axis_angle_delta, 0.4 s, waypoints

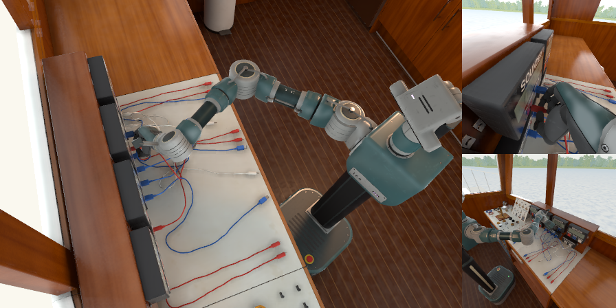R 588 -548 996, 49 -20 -85, -37 -93 1, 0, tips 15 38 105, 18 61 108, 6 45 64, -10 43 57, -22 41 51. Base. Camera 745 -9 1985, -35 -30 -89, -76 64 8

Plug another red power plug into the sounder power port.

position: 1.0 -0.1 0.1; rotation: -0.24 -0.88 -0.42 0.7; thumb: 0.8 2.7 -2.3; index: 0.8 -3.3 -2.8; middle: 0.0 0.0 0.0; ring: 0.0 0.0 0.1; little: 0.0 0.0 0.0
base: 0.0 0.0 0.0
